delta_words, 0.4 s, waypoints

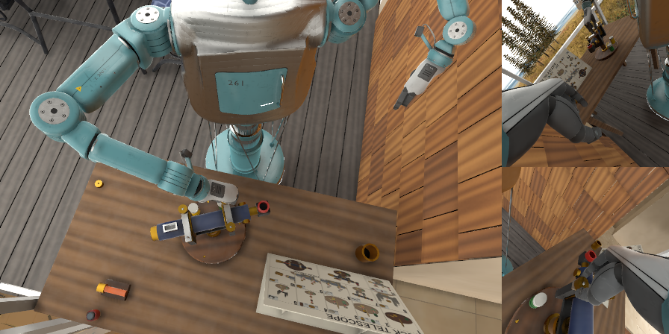R -53 891 226, 0 100 0, 99 0 -13, 10, tips 10 29 124, 16 62 125, 7 44 64. L 481 817 525, 0 100 0, 56 0 83, 33, tips 15 -14 124, 15 -80 125, 6 -44 74. Base. Camera 1122, 2 94 34, 100 -2 0

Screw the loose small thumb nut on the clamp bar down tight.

R left 1 up 1 near 2 cw 8 close 10t513538482i507463480m500500500 L right 0 open 1t500500500i500500500m500500500 B500500500
